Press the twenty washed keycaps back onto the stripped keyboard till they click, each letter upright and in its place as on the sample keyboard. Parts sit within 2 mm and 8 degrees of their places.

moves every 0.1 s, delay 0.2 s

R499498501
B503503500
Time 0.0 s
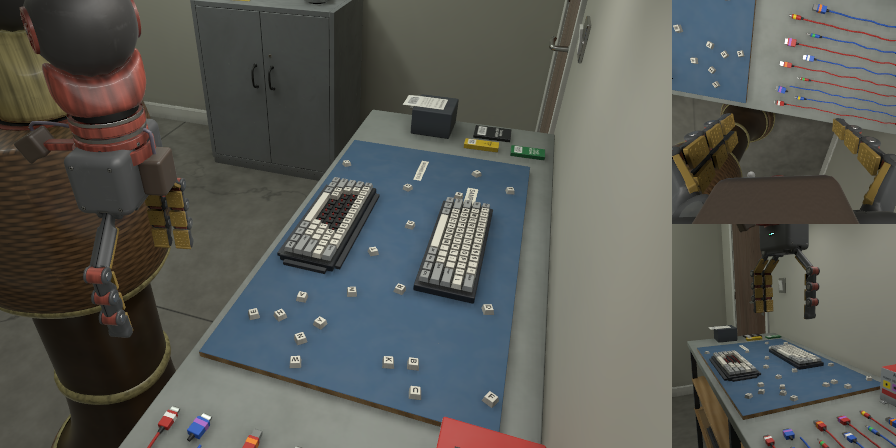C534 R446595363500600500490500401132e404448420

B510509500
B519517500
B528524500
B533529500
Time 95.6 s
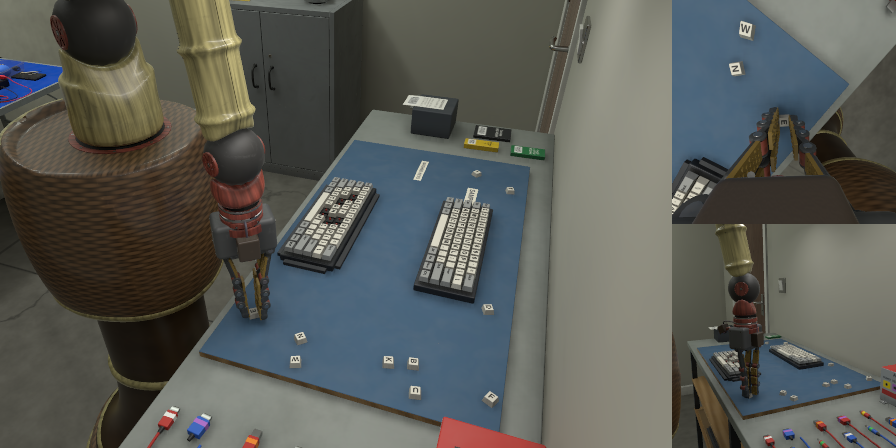C534 R462651417500600500407500464014e439481439

R521478542500462500500
R525486550500458500500
R526492552501457500500
R526497551502457500500
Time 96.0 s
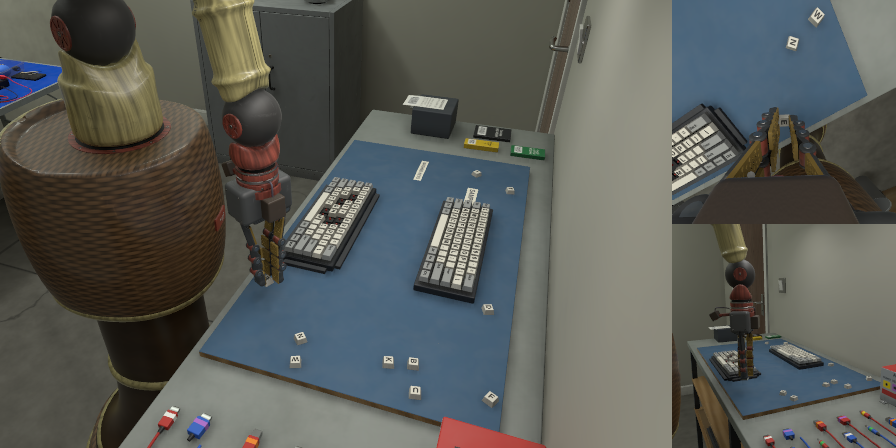C534 R469642433500600499437499422014e440474453

R526498552502458500500
R526499552501458499500
R526499552501457499500
R526499552502457500500
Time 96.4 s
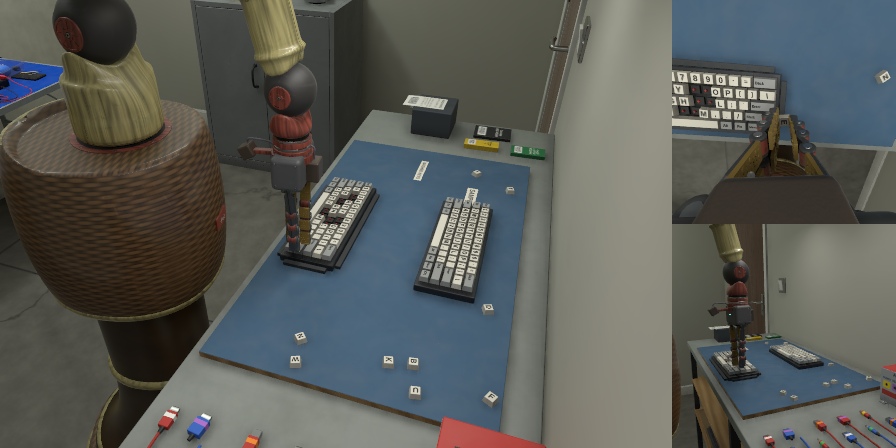C534 R481641454500600499494499400014e446473466

R527499552502458500500
R527500552502458500500
R526500552501457500500
R526501552501457499500
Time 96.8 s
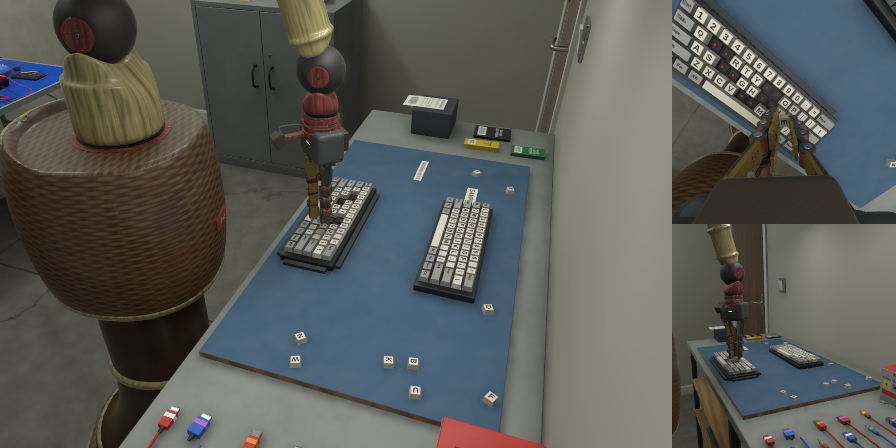C534 R492641476500600499554499416014e452475479

R525502549502459499500
R519504538502468500500
R512506524501478500500
R505504511501489499500
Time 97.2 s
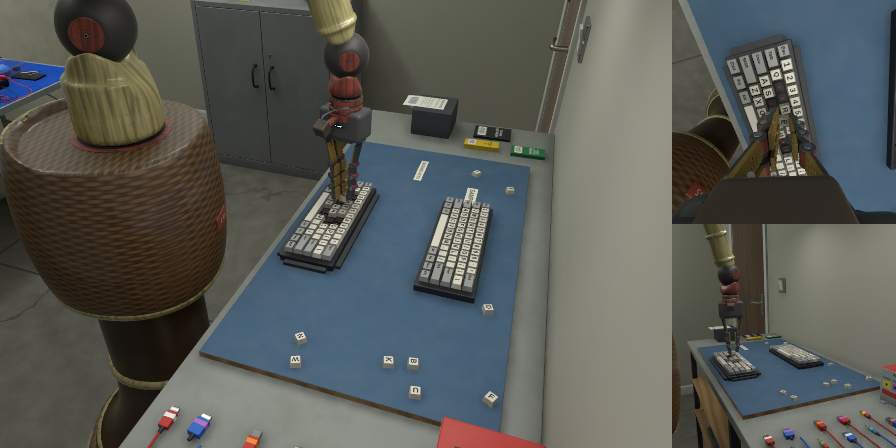C534 R502642497500600499591500458014e457478491

hold
R499498499
hold
hold
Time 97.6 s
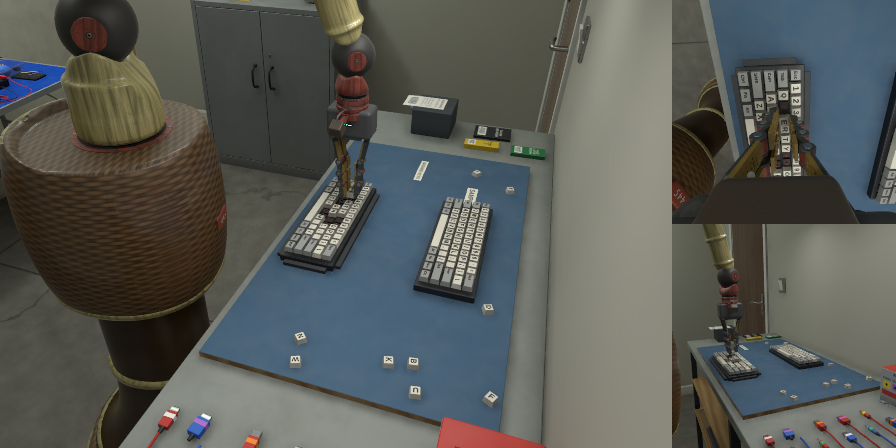C534 R503644499501600500594499467014e458479492

R500502500
R500504500
R499504500
R499503499500500500510
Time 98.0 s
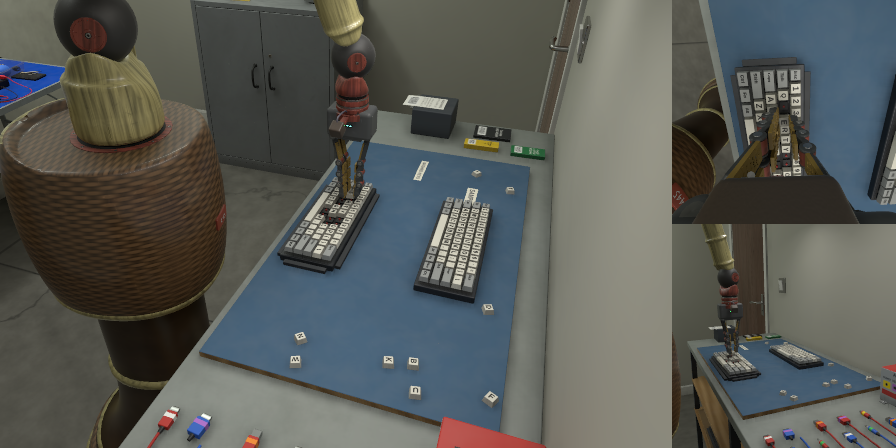C534 R504645500500600500594500467014e459480492

R499502499500500500508
hold
hold
hold
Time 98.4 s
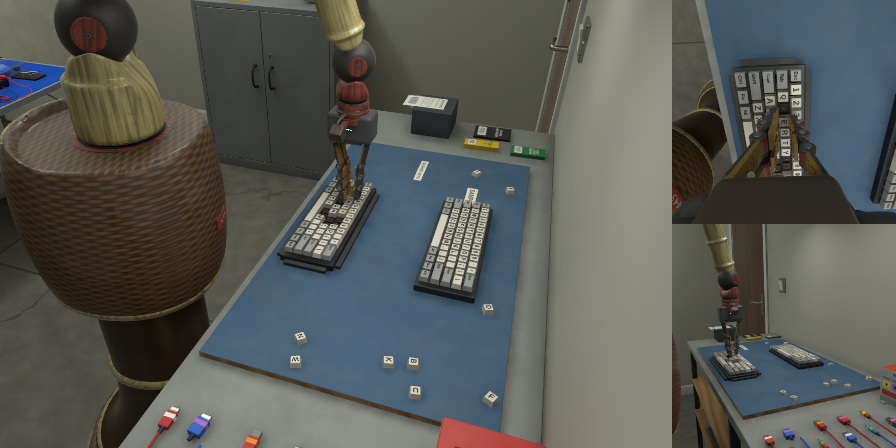C534 R504646500500600500594500467014e460481493

hold
hold
hold
hold
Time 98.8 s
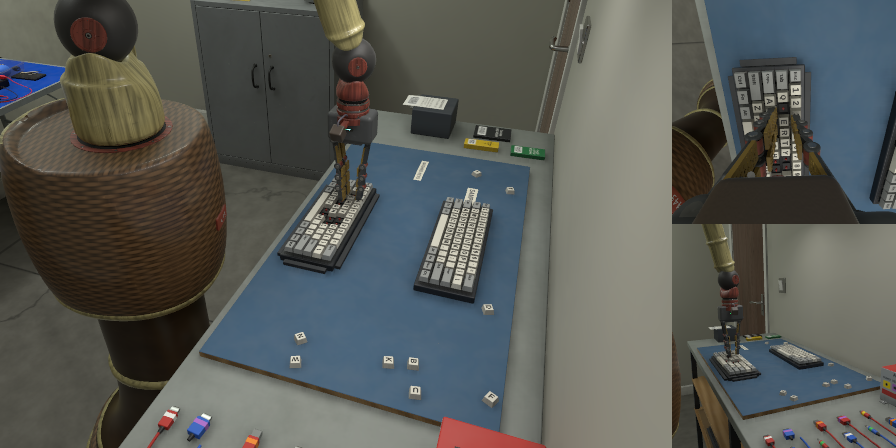C534 R504646500500600500594500467022e460481493

R498497499
R498495498500500500478
R499495498
hold
hold
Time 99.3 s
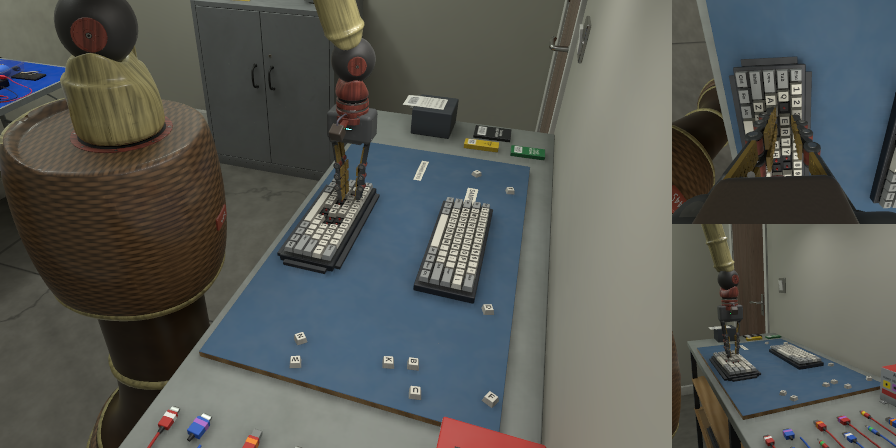C534 R503645499500600500594500467022e459481492

hold
hold
hold
hold
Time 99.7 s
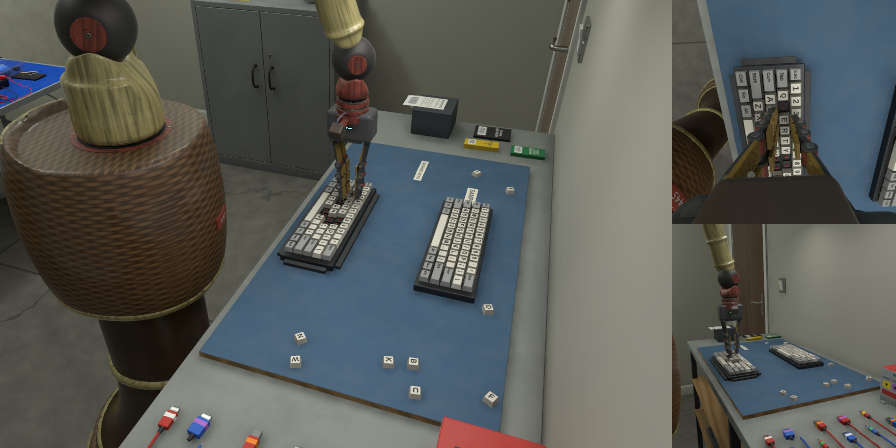C534 R504645499500600500594500467010e459481492

hold
R499502499
R499506499
R499510499
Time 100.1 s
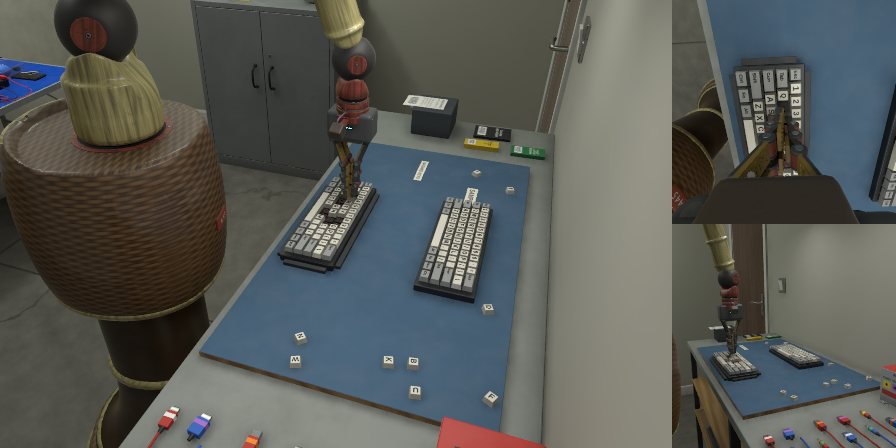C534 R504646499500600500594500467000e460481492

R499511499
R499511500
hold
hold
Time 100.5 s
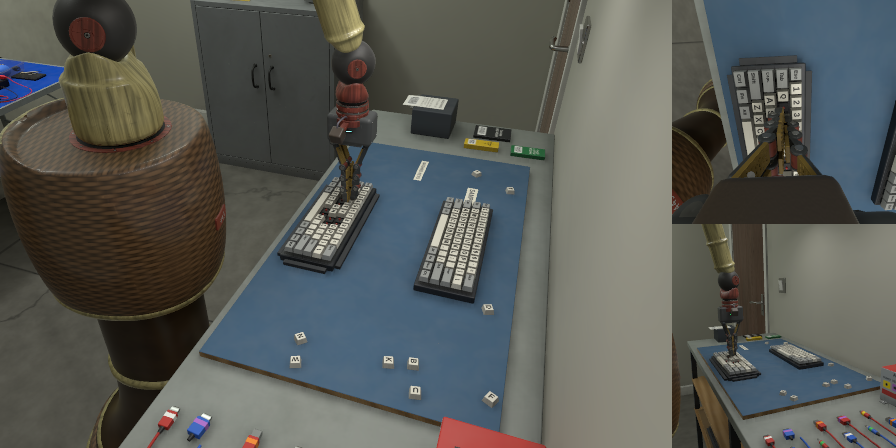C534 R503647499501600500594499467000e461482493

R499500500501500500500
R498491498501501500522
R496486487500503499500
R491487473500506499500
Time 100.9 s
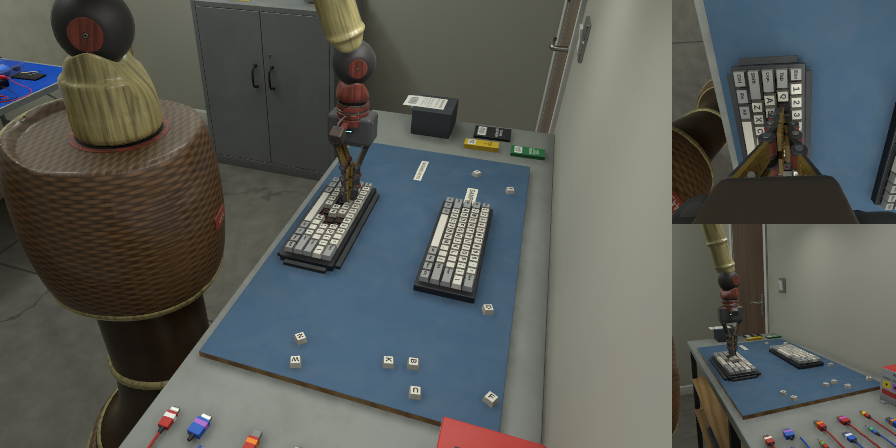C534 R504647499500600500594500467000e460482492

R486491457500510500500
R485495446500513500500
R487497442500514500500
R487498441500514500500
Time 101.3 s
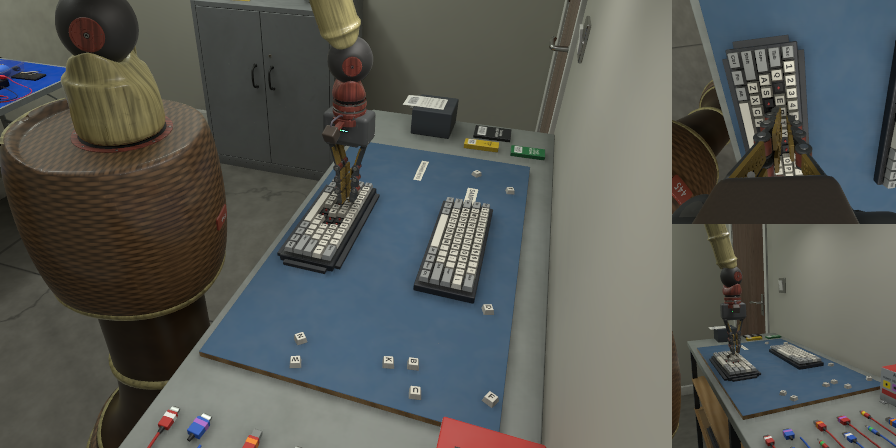C534 R500643486500600500590500456015e456478482

R486499441499514500500
R485499441499514500500
R485498442499514500500
R486498441499514501500
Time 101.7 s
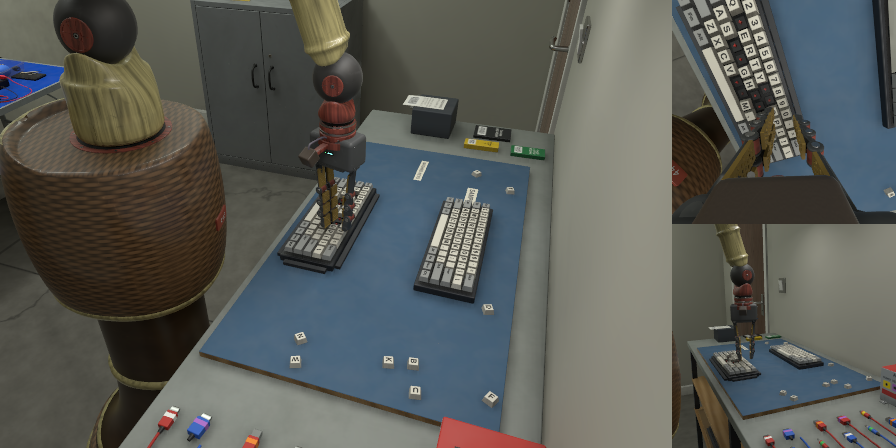C534 R495643462501600501579500439028e453477468

R486499441499513501500
R486499441499513500500
R486499441498514500500
R486500441498514501500
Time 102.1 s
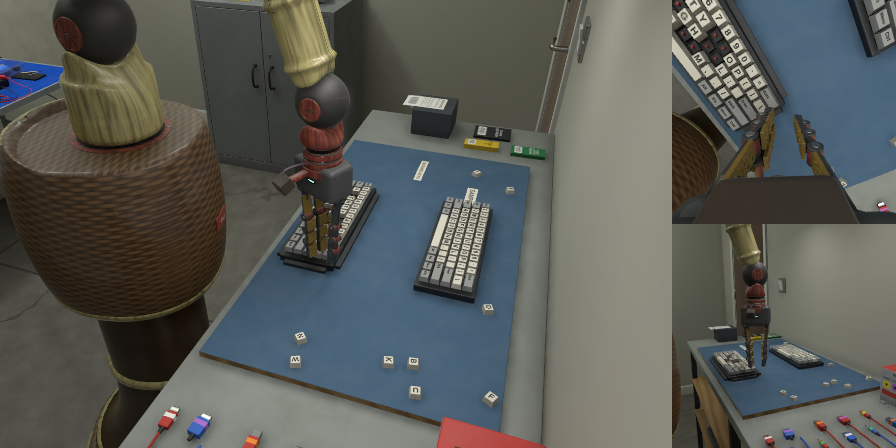C534 R489643437500600502566501425028e449478453

R486503442499514501500
R486507446499514500500
R490510460498511500500
R494512476498507501500
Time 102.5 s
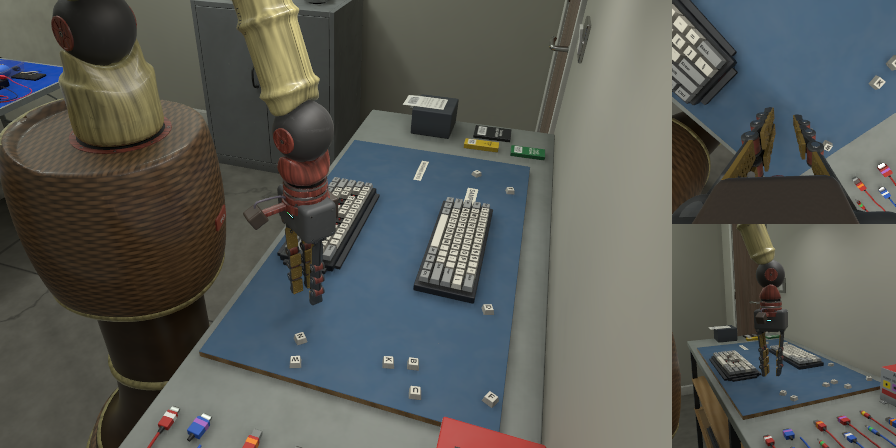C534 R484644412500600502549501413028e446482439

R498507491
R499502498499501500500
R500498500
hold
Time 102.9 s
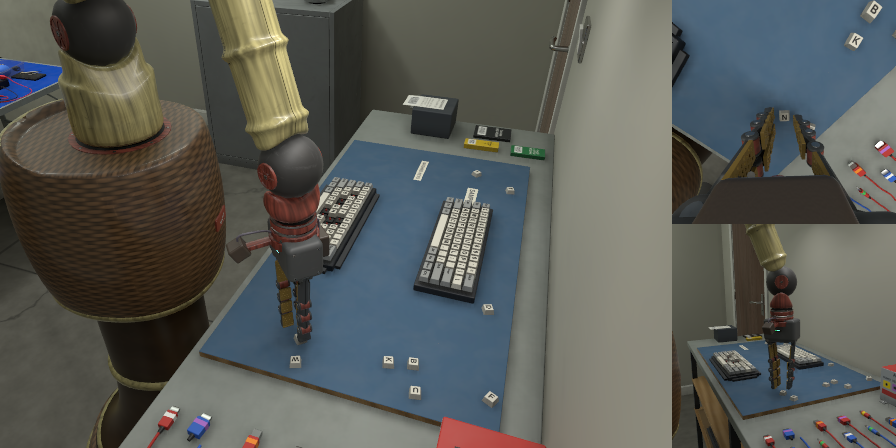C534 R482649403500600501541501409028e446485434

hold
hold
R500498501
R500498502
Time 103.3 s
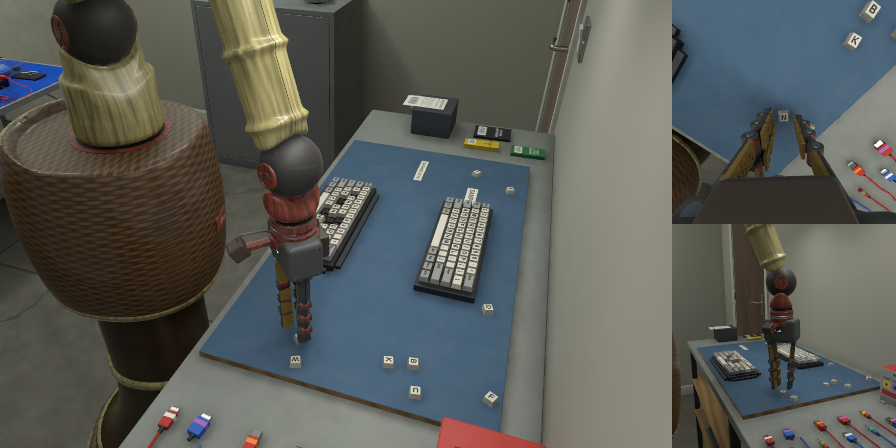C534 R482649403500600500541500409028e446485434

hold
hold
hold
R499504501
R499509501
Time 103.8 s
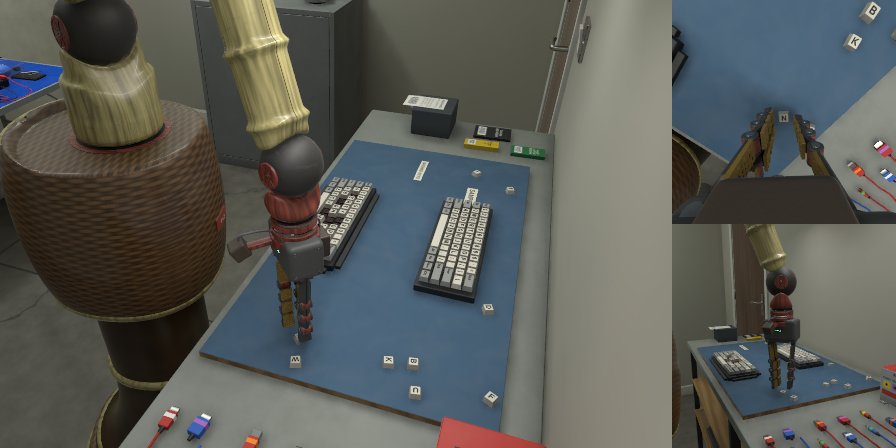C534 R482649403500600500541500409028e446485435

R499509501
R499505501500500500482
hold
hold
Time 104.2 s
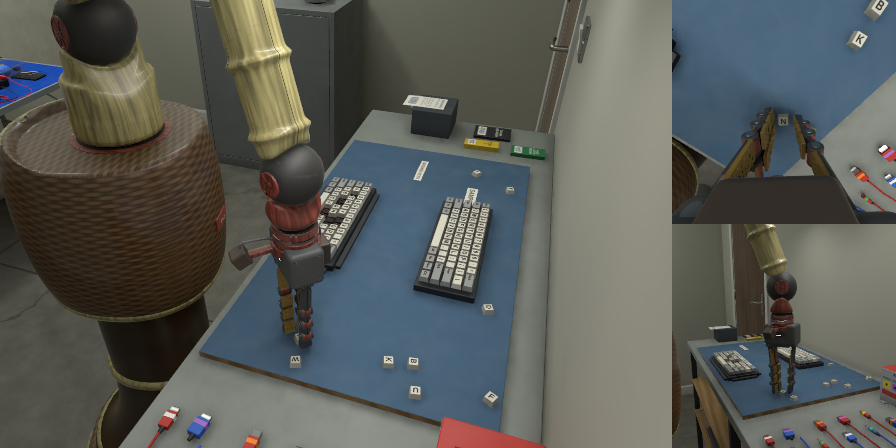C534 R482652403500600500541500409028e448488433

R499498501
hold
hold
hold
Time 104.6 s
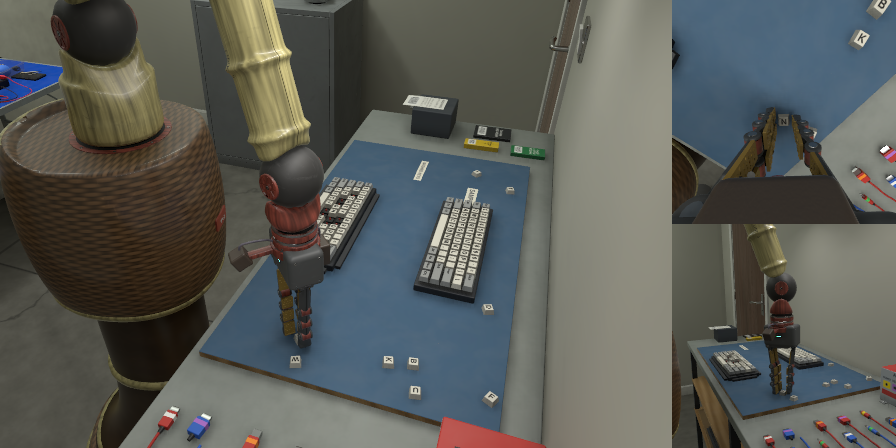C534 R482652403500600500541500409016e448488433

hold
R499496502500498500500
R500487507500490500495
R501477515500479500500
R502474532500466500500
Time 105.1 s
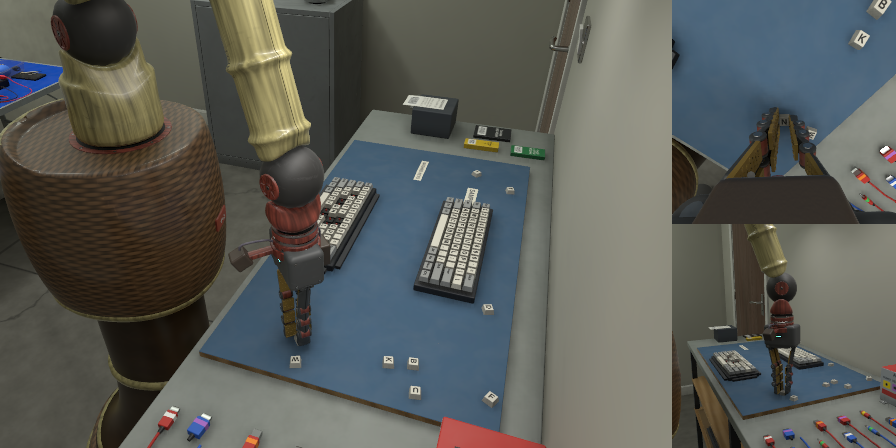C534 R482652403500600500543500410014e447487434

R503477548500458500500
R504485558500454500500
R505492560500453500500
R505497560501454500500
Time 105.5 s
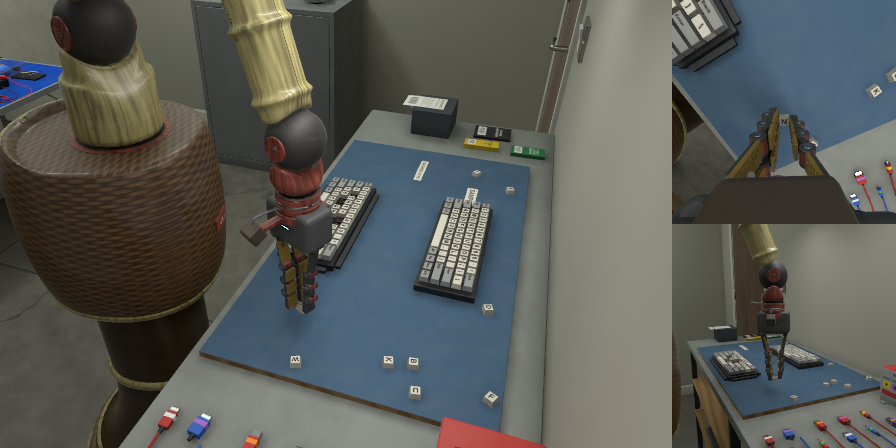C534 R483642418500600499582500443014e445478448

R505499559502454500500
R505499560502453500500
R504499560501453500500
R504499560501454500500
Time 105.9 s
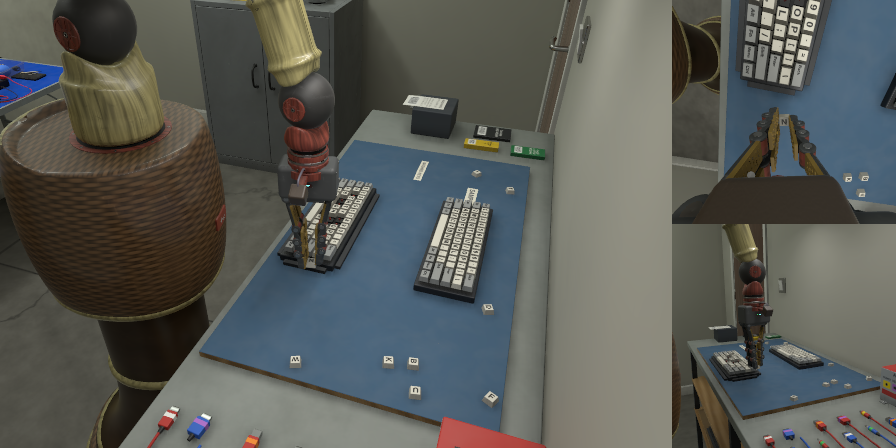C534 R485641444500600499600500508014e448475462

R504500560502454500500
R505501560502453500500
R505502557502455500500
R504504544502465500500
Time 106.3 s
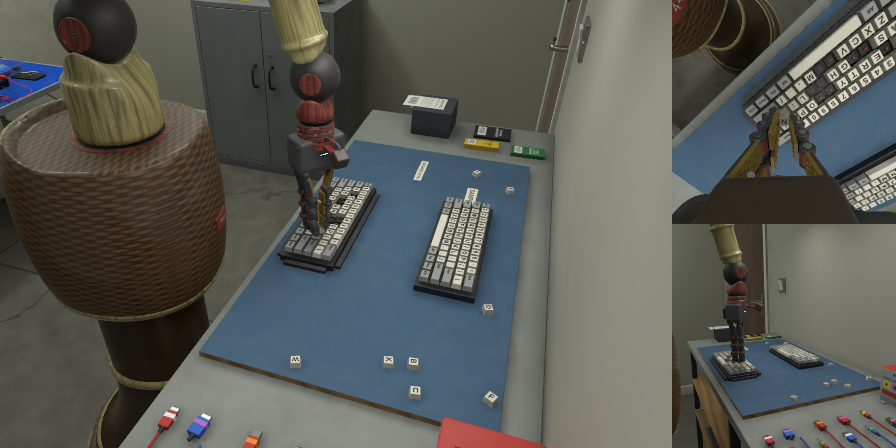C534 R487641469500600499572501569014e450474477

R502506528502476500500
R501504512501488499500
R500501503
R499499499501500500500
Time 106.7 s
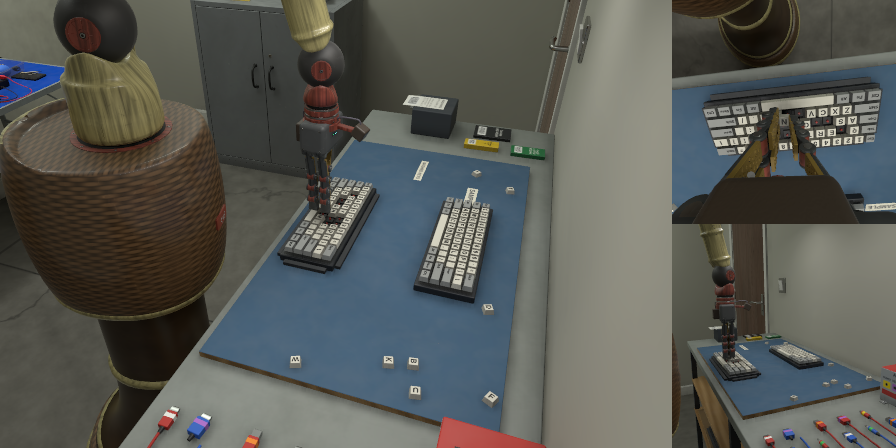C534 R489644486500600499534501594014e452476484

hold
hold
R499501500
R499504500
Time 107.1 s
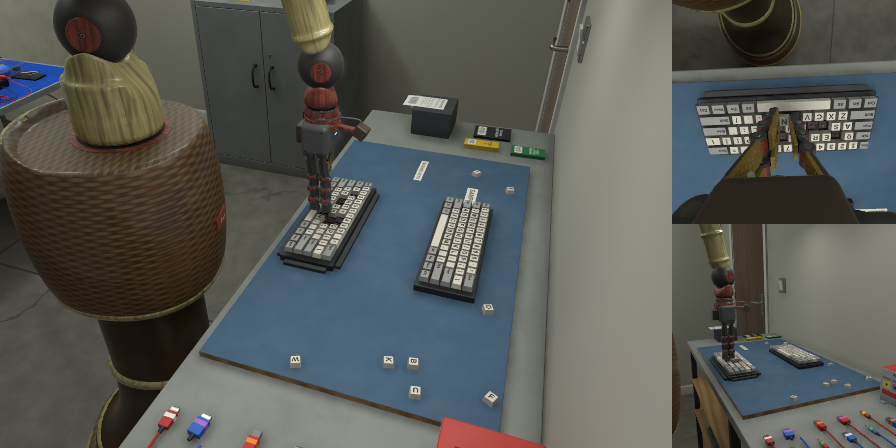C534 R489644486500600500533500594014e452476484

R499504499
R499503499500500500510
R499502499500500499508
hold
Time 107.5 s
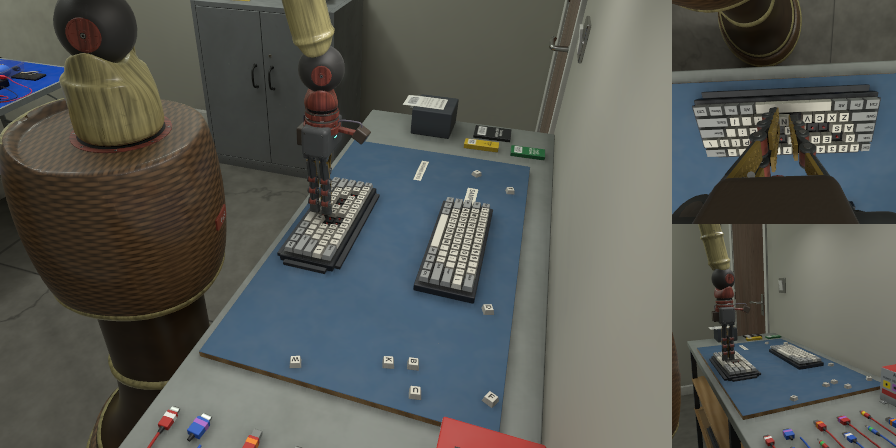C534 R489646486500600500533500594014e454478484

hold
hold
hold
hold
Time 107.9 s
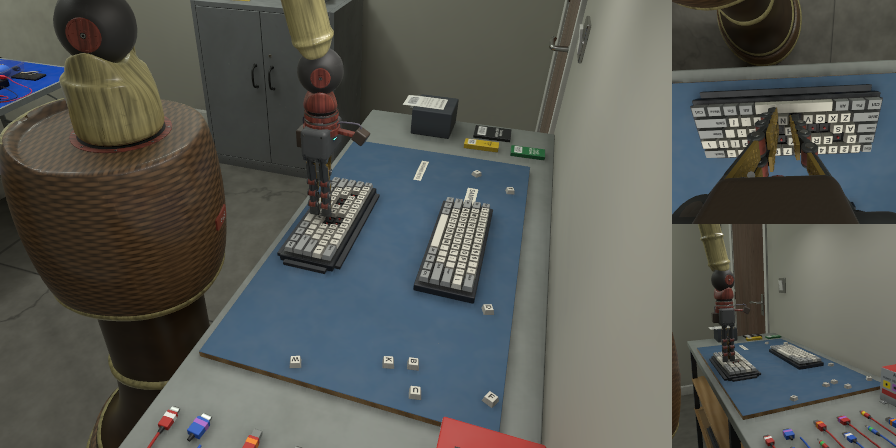C534 R489646486501600500533500594023e454478484

hold
R499497499
R499495499500500500478
R499495499
hold
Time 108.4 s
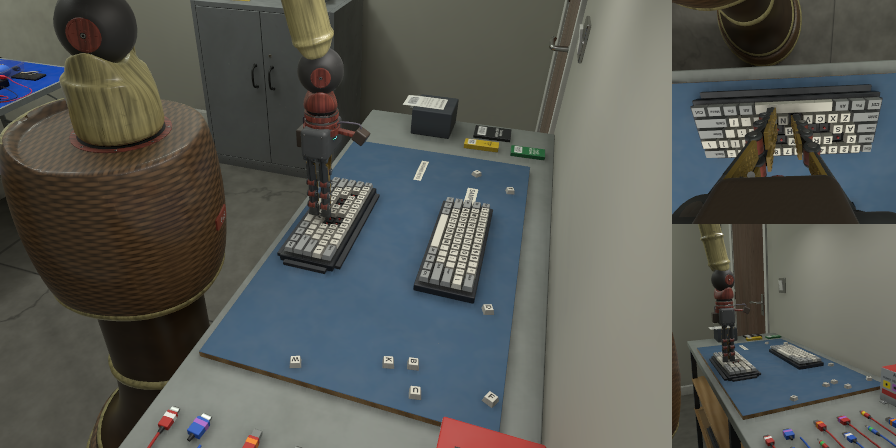C534 R489646486500600500533500594019e453477484

hold
hold
hold
hold
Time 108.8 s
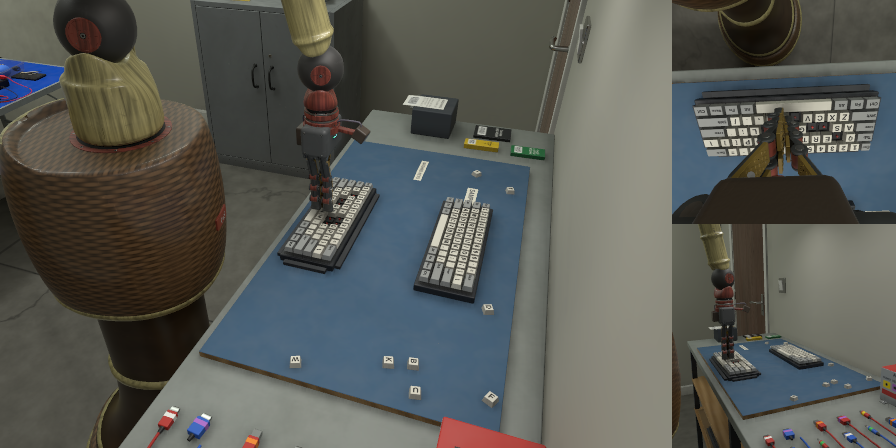C534 R489645486500600500533500594000e453477484

R499502499
R499506499
R499510500
R500511500
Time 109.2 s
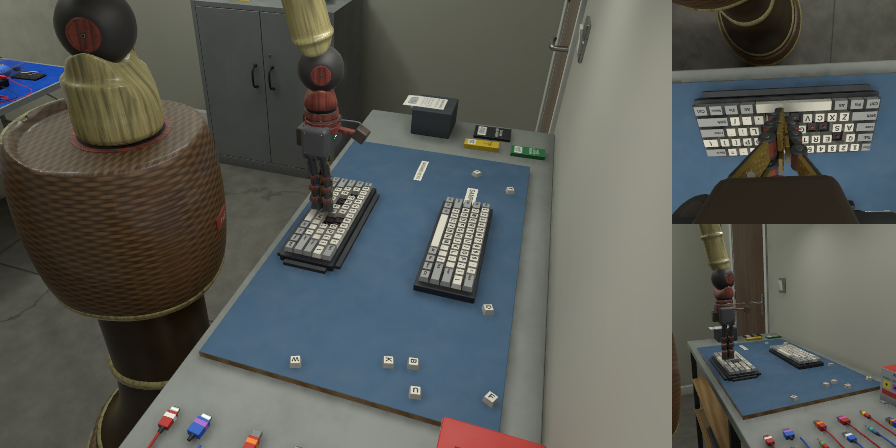C534 R489646486500600500533500594000e454478484

R499511500
hold
R499512500
hold
